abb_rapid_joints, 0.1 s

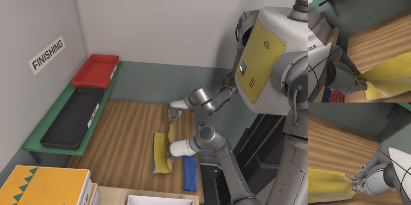R joints -13 17 -54 123 -34 -84 77, 358 -103 159, 7 14 -99, 92 -40 1, 0, tips 18 47 135, 25 57 136, 6 50 133, -11 51 131. L joints 8 40 -79 126 -25 -84 101, 353 112 152, 7 -15 -99, -98 -20 -4, 0, tips 17 -43 136, 18 -57 136, 7 -48 68, -11 -46 60. Torso joints 938. Base. Camera 437 574 885, 3 -75 -66, -100 -8 4
T_ROB_R: MoveAbsJ [-12.8,17.5,-54.4,122.7,-34.1,-83.6,77.4], vmax, fine, tool0;
T_ROB_R: g_MoveTo 0.0;
T_ROB_R: Set_thumb [17.8,46.6,134.9];
T_ROB_R: Set_index [25.4,56.8,136.5];
T_ROB_R: Set_middle [5.8,50.1,133.3];
T_ROB_R: Set_ring [-11.1,51.1,131.1];
T_ROB_L: MoveAbsJ [8.5,39.8,-79.3,126.0,-25.5,-84.0,101.0], vmax, fine, tool0;
T_ROB_L: g_MoveTo 0.0;
T_ROB_L: Set_thumb [17.1,-43.0,135.7];
T_ROB_L: Set_index [17.8,-57.3,136.1];
T_ROB_L: Set_middle [6.7,-48.4,67.9];
T_ROB_L: Set_ring [-10.7,-46.2,60.0];
Set_torso [937.8];
Set_base [0.0,0.0,0.0];

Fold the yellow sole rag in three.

T_ROB_R: MoveAbsJ [-10.5,16.9,-52.7,121.9,-29.7,-84.9,75.0], vmax, fine, tool0;
T_ROB_R: Set_thumb [20.3,66.2,127.6];
T_ROB_R: Set_index [21.9,42.8,131.2];
T_ROB_R: Set_middle [6.4,49.0,133.3];
T_ROB_R: Set_ring [-11.1,51.4,130.8];
T_ROB_L: MoveAbsJ [9.9,39.4,-77.8,125.7,-21.0,-84.1,99.7], vmax, fine, tool0;
T_ROB_L: Set_thumb [19.6,-64.3,127.7];
T_ROB_L: Set_index [20.9,-37.4,128.3];
T_ROB_L: Set_middle [6.7,-47.9,68.3];
T_ROB_L: Set_ring [-10.7,-46.0,60.2];
